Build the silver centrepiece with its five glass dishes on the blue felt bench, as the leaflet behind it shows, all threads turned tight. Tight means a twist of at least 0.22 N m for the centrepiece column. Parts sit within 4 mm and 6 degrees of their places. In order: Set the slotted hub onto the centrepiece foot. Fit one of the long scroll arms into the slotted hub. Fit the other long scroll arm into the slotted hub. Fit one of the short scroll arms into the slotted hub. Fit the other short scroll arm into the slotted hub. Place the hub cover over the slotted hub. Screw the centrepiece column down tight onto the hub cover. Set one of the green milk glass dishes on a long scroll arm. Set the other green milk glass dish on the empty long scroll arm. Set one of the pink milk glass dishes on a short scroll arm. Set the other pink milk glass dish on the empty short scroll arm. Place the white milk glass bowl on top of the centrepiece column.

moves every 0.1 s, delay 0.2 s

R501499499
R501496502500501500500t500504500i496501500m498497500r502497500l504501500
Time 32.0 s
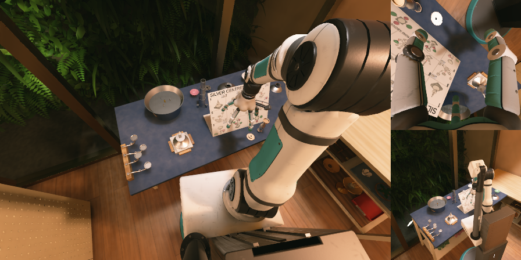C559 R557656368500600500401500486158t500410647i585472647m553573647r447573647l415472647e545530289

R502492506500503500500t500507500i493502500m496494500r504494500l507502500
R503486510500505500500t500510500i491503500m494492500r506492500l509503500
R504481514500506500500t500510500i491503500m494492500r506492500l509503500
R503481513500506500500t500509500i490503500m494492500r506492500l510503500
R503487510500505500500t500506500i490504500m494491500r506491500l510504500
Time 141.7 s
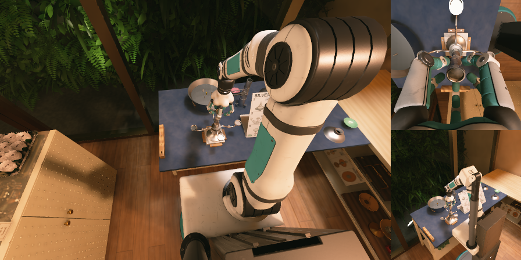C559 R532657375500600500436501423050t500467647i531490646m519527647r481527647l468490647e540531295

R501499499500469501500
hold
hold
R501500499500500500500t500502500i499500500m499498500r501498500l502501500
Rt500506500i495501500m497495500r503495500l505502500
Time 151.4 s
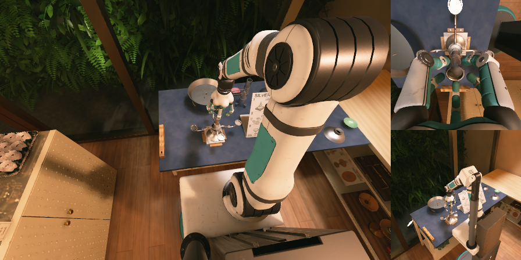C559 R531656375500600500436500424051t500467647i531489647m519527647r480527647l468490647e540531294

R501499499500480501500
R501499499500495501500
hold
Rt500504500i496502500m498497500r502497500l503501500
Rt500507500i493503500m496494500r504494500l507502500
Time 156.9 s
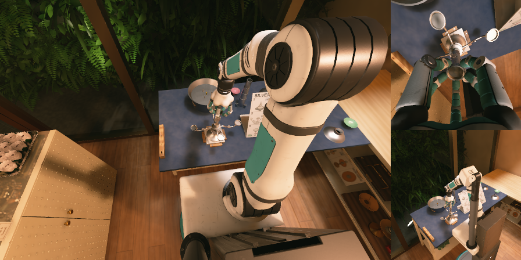C559 R531656375500600500531500405039t500471647i527492648m516522647r485521647l474492647e539531294

Rm501501500
hold
hold
R501500499
R501501499500496500500
R501501499500478500500
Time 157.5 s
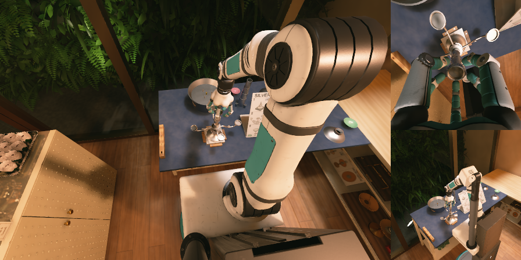C559 R531657375500600500532500405050t500467647i532490646m520527647r481526647l469490647e540531295

R501500499500459500500
R501499499500450500500
R501499499500448500500
R501499499499447500500
R501499499499447500500
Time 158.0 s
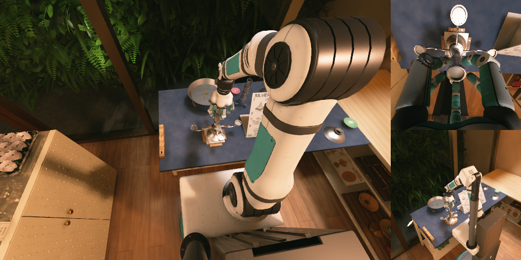C559 R531657375500600500579500439050t500467647i532490646m520527647r481526647l469490647e539532295

R501499499500448501500
R501499499500448501500
R501499499500448500500
R501499499500447500500
R501499499500447500500
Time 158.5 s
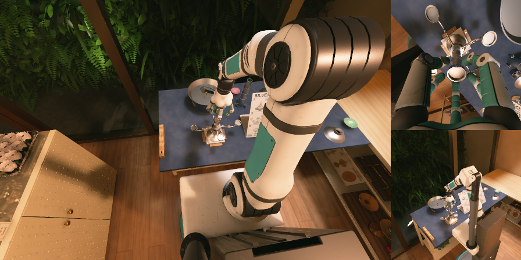C559 R531657375500600499595500531050t500467647i532490646m520527647r481526647l469490647e539532295

R501499499500448500500
R501500499500448500500
R501500499500447500500
R501499499500447500500
R501499499500448500500
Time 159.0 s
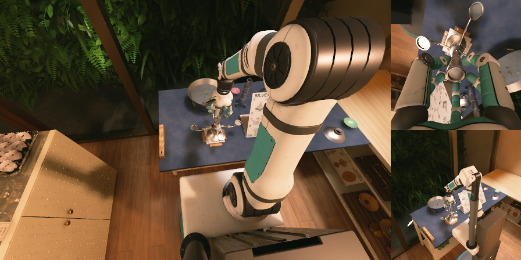C559 R531657375501600500528500596050t500467647i532490646m520527647r481526647l469490647e539532295

R501499499500448500500
R501499499500447500500
R501499499500447500500
R501499499500448500500
R501499499500448500500
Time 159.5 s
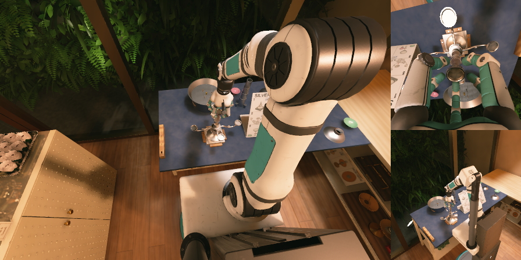C559 R531657375501600501436500577050t500467647i532490646m520527647r481526647l469490647e539531295

R501499499500447500500
R501499499500447500500
R501499499500448500500
R501500499500448500500
R501500499500448500500
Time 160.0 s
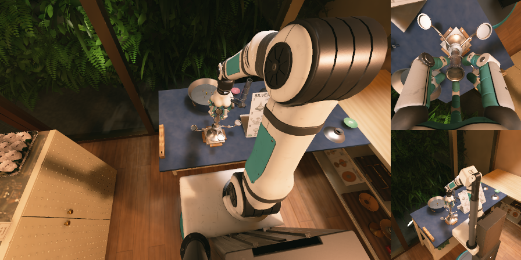C559 R531657375500600501400500490050t500467647i532490646m520527647r481526647l469490647e539531295

R501499499500447500500
R501499499500447500500
R501499499500448500500
R501499499500451500500
R501499499500469500500
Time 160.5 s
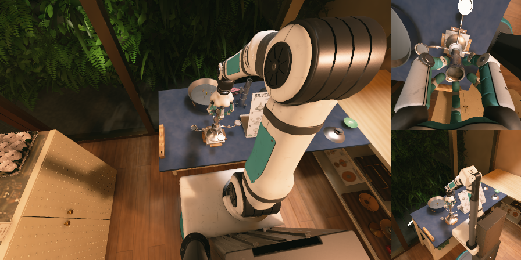C559 R531657375500600500452500412050t500467647i532490646m520527647r481526647l469490647e540532295

R501499499500489500500
hold
Rt500503500i499500500m498498500r501498500l502501500
Rt500507500i495501500m496495500r503496500l506502500
Rt500510500i492502500m495493500r505493500l509503500
Rt500506500i490503500m497495500r506492500l506502500
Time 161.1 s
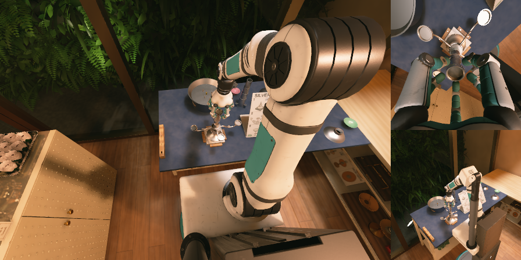C559 R531657375500600500487500401049t500468647i532490646m519526647r481526647l469490647e539532295

Rt500501499i495502500m496495500r503496500l506502500
Rt500502498i499501499m499499499r501499499l502500499
R501500498t500509497i494502497m495494497r504495497l508502497
Rt500513495i488504494m492490494r507490494l513504493
R501499498500503500500t500515494i485505492m490487492r509487492l516505491
R501499498500521500500m490487492l516505492
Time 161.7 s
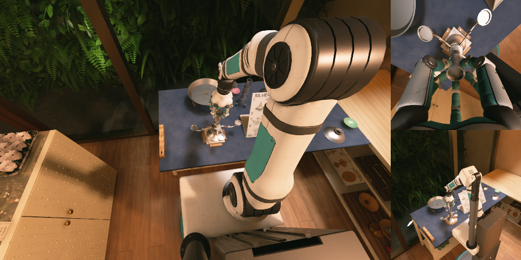C559 R531657375500600500487500401036t500473647i525492647m515521647r485520647l476492647e540532295

R501499498500541500500r509488493
R501499498500551501500i486504493
R501499498500553500500
R501499498500553500500
R501499498500553500500
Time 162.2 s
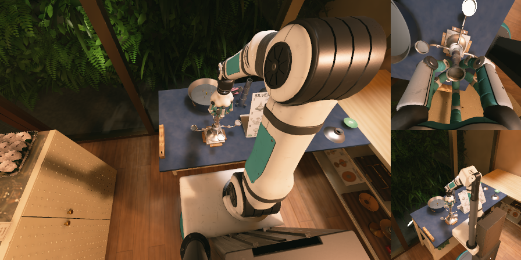C559 R531657375500600500442500419034t500474647i524492646m515520647r486519646l477493647e540531294

R501499498500554500500
R501499498500554500500
R501499497500553500500
R501499497500553501500
R501499498500553501500
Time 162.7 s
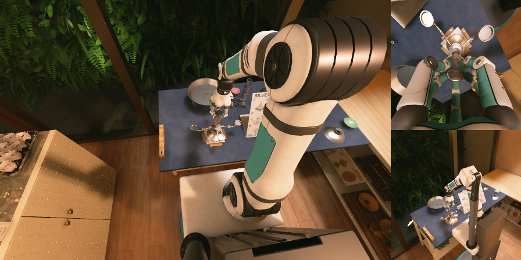C559 R531657375500600501400500503034t500475647i524492646m515520647r486520646l477493647e539531294

R500499498499553500500i487504494l517503492
R500499498499554500500
R500499498500554500500
R500499497500553500500
R500499498500553500500
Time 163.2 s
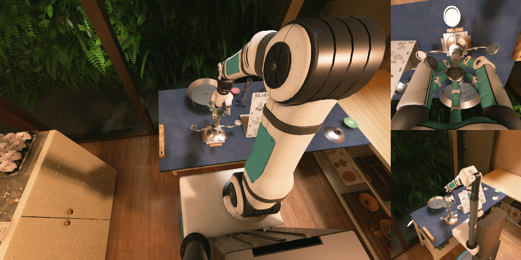C559 R531657375501600500446500584034t500475647i523492646m514520647r485520646l477493647e539532295

R500499498500553501500
R500499498500553501500
R500499498500553500500
R500499498500554500500
R500499498500554500500m490486492r510487492l516503492
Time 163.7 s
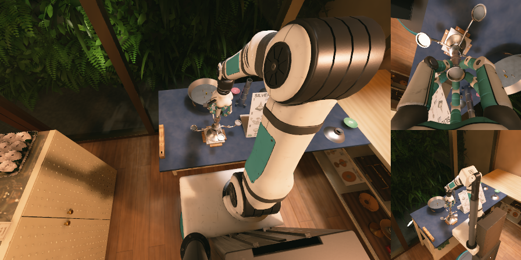C559 R531657375500600500538500592034t500475647i524493646m515521647r485520647l477493647e539532295

R500499498500553500500
R500499498500553500500
R501499498500553500500
R501499498500553500500
R501499499500553500500
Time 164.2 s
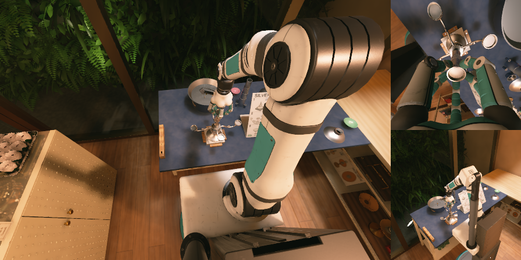C559 R531657375501600499598500520034t500476647i524493646m515521647r486520646l477493646e539532295

R501499499500554500500
R501499498500554500500
R501499498500553500500
R501499498500549500500
R501499498500531500500
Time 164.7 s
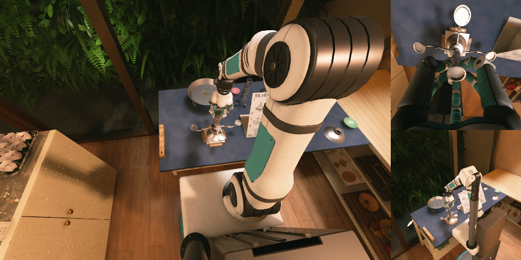C559 R531657375500600499572500430034t500475647i524492646m515520647r486520646l478493646e540532295

R501499498500512500500
hold
hold
Rt500510496i489502495m491490494r507491495l511503495
Rt500503498i496501498m497496498r502497498l504501498
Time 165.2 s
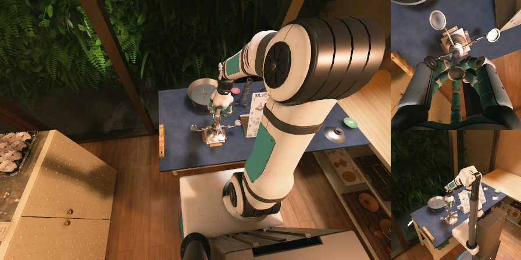C559 R531657375500600500532500405034t500474648i525492646m515520647r486520646l477493647e540532295

Rt500499500i501500500m501500500r500501500l499500500
Rm501501500r500501500
Rr500501500
Rt500500499i501500500m500501500r500501500l500500499
Rt500498500i503499500m501503500r498502500l497499500
Rt500493499i507498500m503505500r496505500l493498500
Rt500493499r496505500l493498500
Rt500496499i504499500r497504500
Ri501500500
Rt500501500i499500500
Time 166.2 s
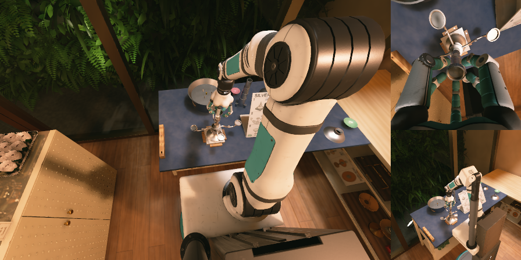C559 R531657375500600500532500405047t500467647i532490647m519525647r483525646l471490647e539532295

R501499499500497500500
R501499499500479500500t500501500
R501499499500459500500
R501499499500449501500
R501500499500448501500
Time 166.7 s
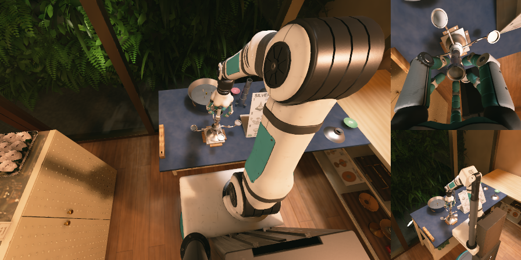C559 R531657375500600499543500410050t500467647i532490647m520526647r481527646l468490647e539532295

R501500499501448500500
R501499499501447500500
R501499499500447500500
R501499499500448500500
R501499499500448500500
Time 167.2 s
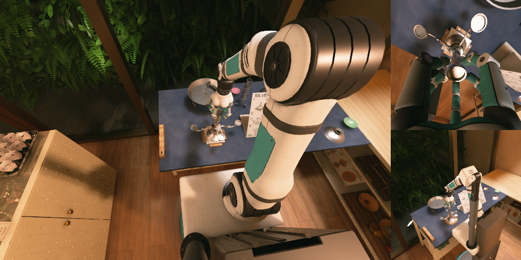C559 R531657375500600500599500484050t500467646i532490647m520526647r481527646l468490647e539532295

R501499499500447501500
R501499499500447500500
R501499499500448500500
R501499499500448500500
R501499499500448500500
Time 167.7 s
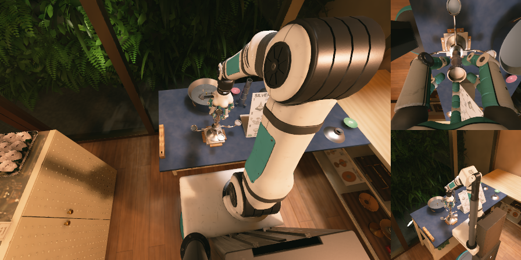C559 R531657375500600500569500572050t500467646i532490647m520526647r481527646l468490647e539532295

R501499499500448500500
R501500499500447500500
R501500499500447500500
R501499499500448500500
R501499499500448500500
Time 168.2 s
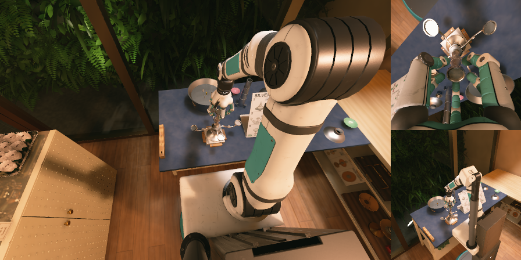C559 R531657375500600500479500598050t500467646i532490647m520526647r481527646l468490647e539532295

R501499499500448500500
R501499499500448500500
R501499499500447500500
R501499499500447500500
R501499499500448500500
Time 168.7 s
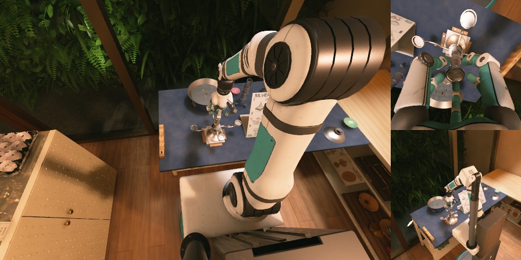C559 R531657375500600500408500539050t500467646i532490647m520526647r481527646l468490647e539532295

R501499499500448500500
R501499499500448500500
R501500499500448500500
R501500499500447501500
R501499499500447501500
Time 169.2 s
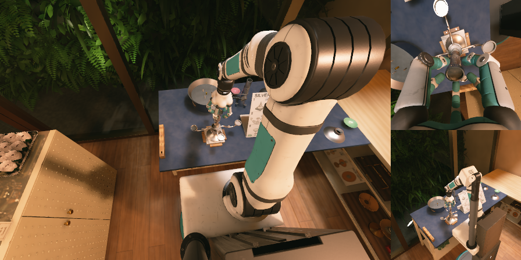C559 R531657375500600500416500446050t500467646i532490647m520526647r481527646l468490647e539532295

R501499499500451500500
R501499499501469500500
hold
hold
R501499499500500500500t500501500i498501500m498498499r501499500l502500500
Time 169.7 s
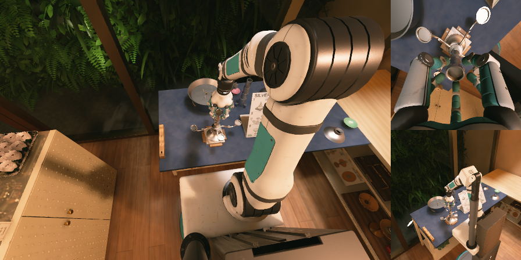C559 R531657375500600500485500401050t500467646i532490647m520526647r481527646l468490647e539532295

Rt500505500i495502500m496495499r503496500l505502500
Rt500508500i492503500m494492500r505493500l508503500
Rt500510500i490503500m494492500r506491500l510503500
Rt500502499i496501499m498498499r502497499l503501499
Rt500505497i492502496m496494496r504494496l507502496
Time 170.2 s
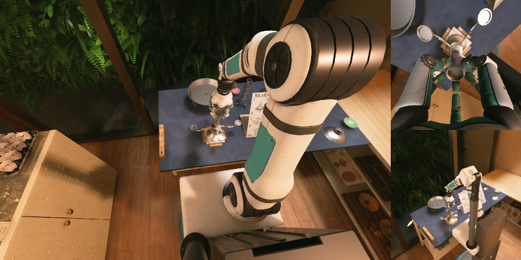C559 R531657375500600500487500401038t500472647i527492647m516521647r484522647l474492647e540532295

Rt500510494i485504491m492488491r508489492l514504492
Rt500509496i488504494m494491494r506492495l511503494
R501499499500504500500
R501498499500522500500
R501498499500541500500
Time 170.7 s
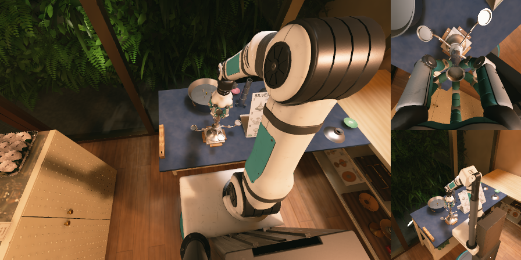C559 R531657375500600500486500401034t500473646i524492646m514519645r486520645l476492645e539532295

R501499499500551500500t500509496i488503494m494491495r506492495l511503495
R501499499500553500500t500511495i486504492m492489493r508489493l514504493
R501498498500553500500t500512494i484505491m491487492r509488492l516504492
R501498498500553500500
R501498498500554500500
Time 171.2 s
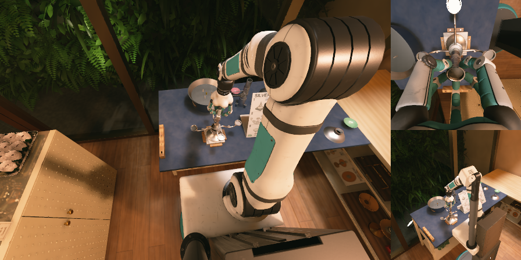C559 R531658375500600500420500441034t500474646i524492645m514519645r486520645l476493645e540532295

R502498498500554500500
R502498498500553500500
R501498498500553501500
R501498498500553501500
R501498497499553500500
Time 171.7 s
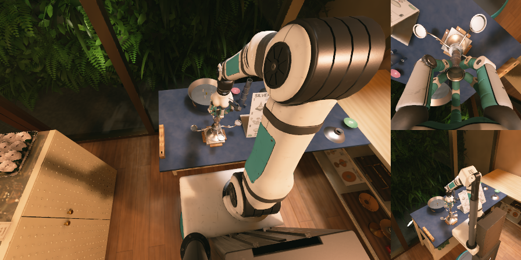C559 R531658375501600501406500534033t500474645i524493645m513519645r486520645l476493645e540532295

R501498497499553500500
R501498498500553500500
R501498498500553500500
R501498497500553500500
R501498497500554501500
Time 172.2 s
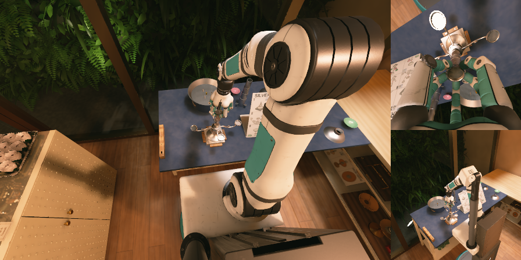C559 R531658375501600500476500597034t500474645i524493645m514520645r486520645l476493645e539532295

R500498497500554501500i484503492m492486492r509486492l516503492
R500498497499553500500
R500498498499553500500
R500498498500553500500
R500498498500553500500i484505492m489487492r507486492l516500492
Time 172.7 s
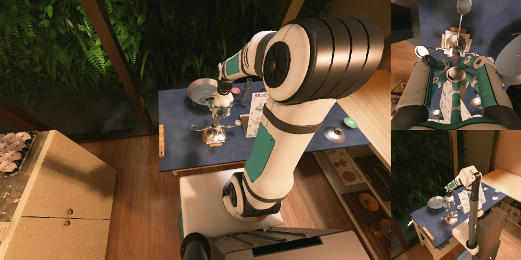C559 R531658375500600499567500574034t500475645i524492645m515519645r487520645l477494645e539532295

R500498498500554500500i485508492m486489492r505485492l516498492
R500498498500554500500i486510492m484491492r503484492l516495493
R500499498500553500500i487513492m482492492r502484493l517493493
R500499499500537500500i488516492r500483494l517491493
R501499499500516500500i489519492m481492491r499481493l516495493
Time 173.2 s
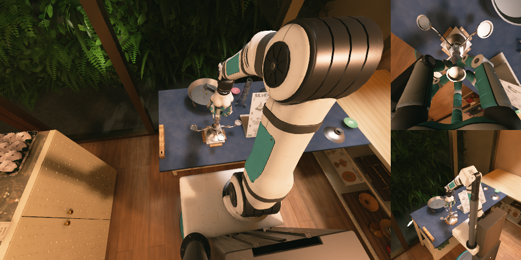C559 R531658375500600499599500486033t500475645i521486645m519517645r491522644l476498645e539532295

R501499498i491521492m480493491r497479492
hold
Rt500508496i491512493m484495493r502483493l516499493
Rt500504499i495501498m494497498r501493498l507499498
Rt500499500i499497500m501499500r501500500l501500500
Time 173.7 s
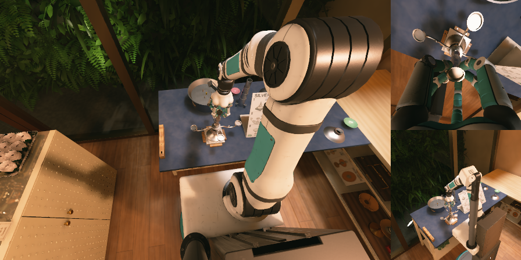C559 R531658375500600500594500465033t500475645i523495645m517517645r490523645l476492645e539532295

Ri499497500m501500500r500501500l499500500
Ri499497500m500501500r499500500
Rt500499500i499497500m500501500r498500500
Rt500498500i501497500m500502500r497501500l498499500
Rt500493500i506496500m503507500r493504500l494497500
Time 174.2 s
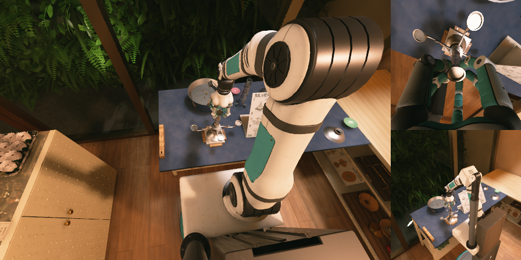C559 R531657375500600499593500464037t500474645i525491646m520517646r491526645l474493646e539532295

Rt500493501i510497500m503511500r490505501l493497501
Rt500494501i509499501m501510501r491503501l494497501
Ri505501501m500506501l496498501
Rt500498501
R501498499m499501500
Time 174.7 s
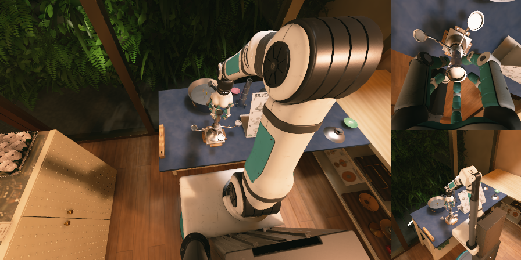C559 R531658375500600499593500464054t500466646i533488646m522528646r481529646l468490646e539532296

R501491499t500499500
R502482499t500499500i501500500m500501500r499500501l499500500
R508475505t500496500i504499500m502503500r497503500l495499500
R517474512t500492500i507498500m505506500r495506500l492498500
R519481514t500490500i510497500m506508500r494508500l490497500
R515489511t500489500i511497500m507509500r493509500l489496500
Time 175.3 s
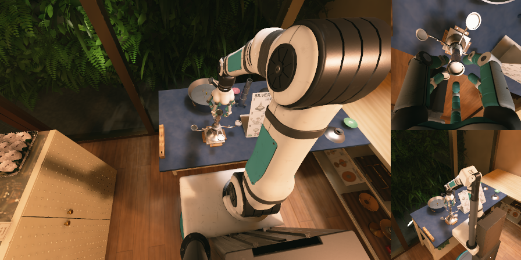C559 R532651376500600500593500464058t500463647i535488647m522530647r479530647l465489647e540531292

R509495506501500500500t500489500i511496500m507510500r493509500l489496500
Rt500489500i511496500m507510500r492510500l489496500
R501499499t500492500l492497500
Ri505498500l495498500
hold
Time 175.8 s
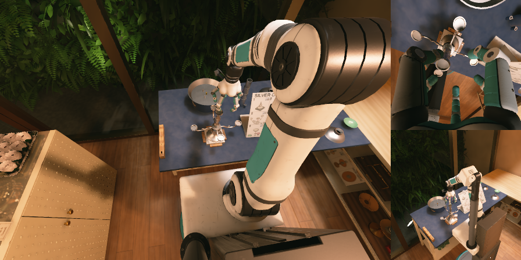C559 R538646381500600500593500464089t500447647i550484647m531543647r469542647l450484647e541531293

hold
R501500499i501500500
hold
R501500499
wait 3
B501497500
B502492500
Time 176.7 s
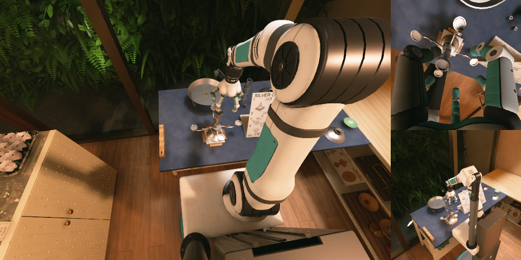C559 R538646381500600500593500464099t500443647i555482647m534546647r466547647l445482647e541531293

B503485500
B505478500
B507470500
B508464500
B509458500
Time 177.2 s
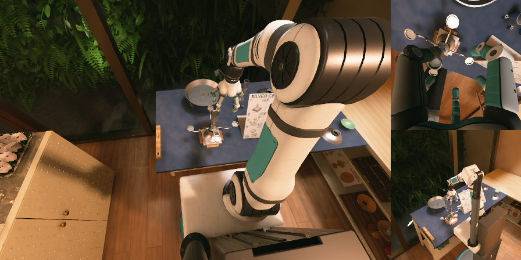C559 R539646381500600500593500464099t500442647i555482647m534546647r466547647l445482647e541531293

B510453499
B512448499
B513443500
B514439500
B514435500
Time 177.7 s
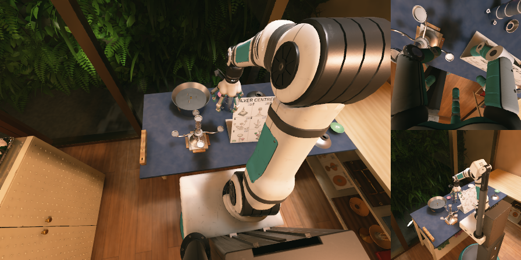C559 R539646381500600500593500464099t500442647i555482647m534546647r466547647l445482647e539531292

B515433499
B515430499
B516429500
B516428500
B516428500
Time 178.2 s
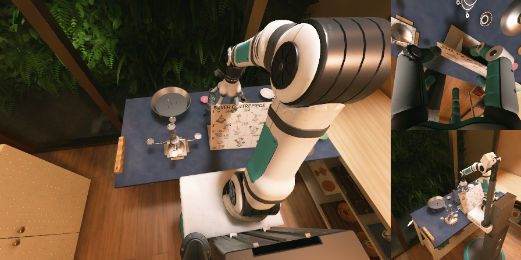C559 R538646381500600500593500464099t500442647i555482647m534546647r466547647l445482647e538531292

B516428500
B516430499
B515432499
B514435500
B514438500
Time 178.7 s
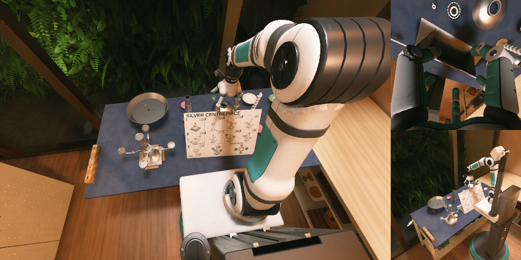C559 R538646381500600500593500464099t500442647i555482647m534546647r466547647l445482647e538531292

B513442500
B512446500
B511452499
B510457499
B508463500
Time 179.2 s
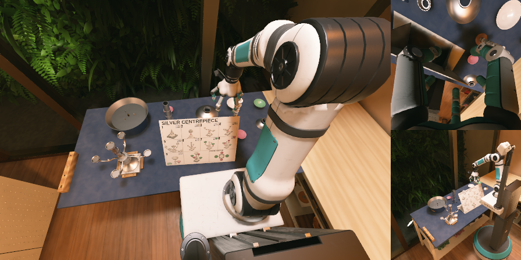C559 R538646381500600500593500464099t500442647i555482647m534546647r466547647l445482647e538531292

B507469500
B505476500
B504483500
B502490500
hold
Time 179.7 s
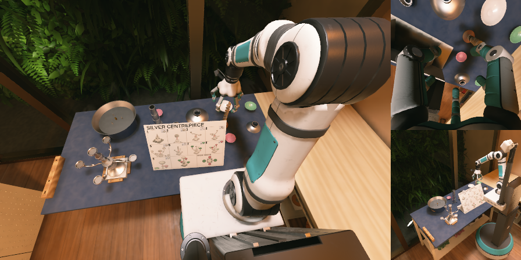C559 R538646380500600500593500464099t500442647i555482647m534546647r466547647l445482647e540531292

hold
R506501504
R515504512
R527508522
R535511529
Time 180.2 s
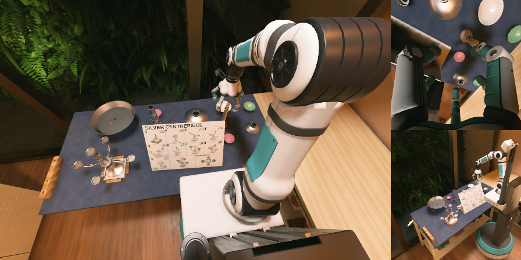C559 R540647382500600500593500464099t500442647i555482647m534546647r466547647l445482647e542531294

R539512533
R540512533
R539515532
R537519531501499499500
R535525529
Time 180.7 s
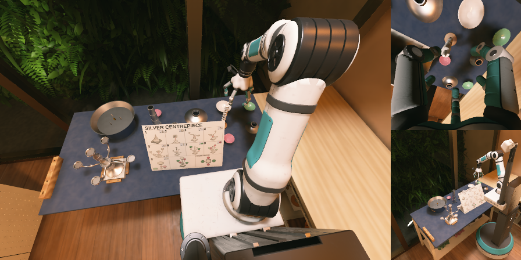C559 R558653398499600500593500464099t500442647i555482647m534546647r466547647l445482647e547538309

R532530527
R529535525
R527538523
R527539522
R526539522501499500500
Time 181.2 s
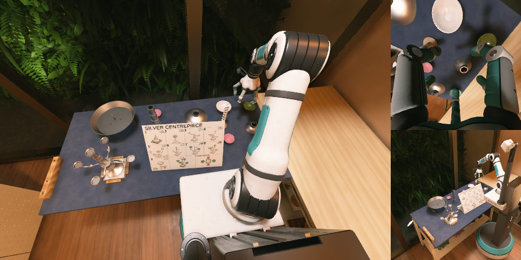C559 R576669414500600500593500464099t500442647i555482647m534546647r466547647l445482647e555551327

R526539522
R526539522
R526539522
R525539521
R522538519
